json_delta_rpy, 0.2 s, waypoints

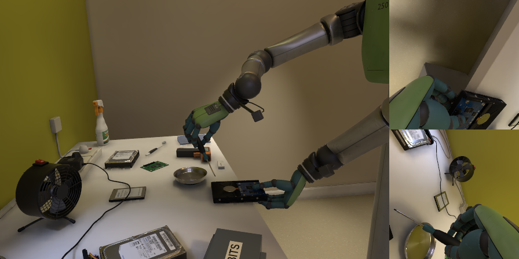R 662 -145 140, 16 -48 -86, 98 19 8, 13, tips 13 31 126, 21 58 124, 4 59 124, -12 66 122, -27 70 109. L 527 -25 4, 84 -54 -6, -5 -18 98, 11, tips 17 -30 126, 22 -57 124, 4 -54 121, -12 -53 120, -28 -62 109. Camera 878 607 373, -25 -94 -24, -96 27 -4

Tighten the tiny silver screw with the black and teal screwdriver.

{"right": {"position": {"x": -15.9, "y": 35.7, "z": 10.0}, "rotation": {"roll": -7.0, "pitch": -2.1, "yaw": 24.2}, "grip": 0.00, "thumb": {"thumb_x": 2.2, "thumb_y": 27.9, "thumb_z": -10.0}, "index": {"index_x": -0.8, "index_y": -13.3, "index_z": -5.6}, "middle": {"middle_x": 1.3, "middle_y": -12.7, "middle_z": -6.0}, "ring": {"ring_x": 0.0, "ring_y": -0.3, "ring_z": 0.8}, "little": {"little_x": 0.1, "little_y": 0.1, "little_z": 0.0}}, "left": {"position": {"x": -0.3, "y": 0.9, "z": -1.1}, "rotation": {"roll": -0.5, "pitch": 0.6, "yaw": 0.4}, "grip": 0.00, "thumb": {"thumb_x": 1.9, "thumb_y": -24.0, "thumb_z": -7.0}, "index": {"index_x": -1.0, "index_y": 8.3, "index_z": -3.2}, "middle": {"middle_x": 0.3, "middle_y": 6.1, "middle_z": -3.1}, "ring": {"ring_x": 0.0, "ring_y": 0.2, "ring_z": -0.3}, "little": {"little_x": 0.3, "little_y": -0.4, "little_z": -0.1}}}
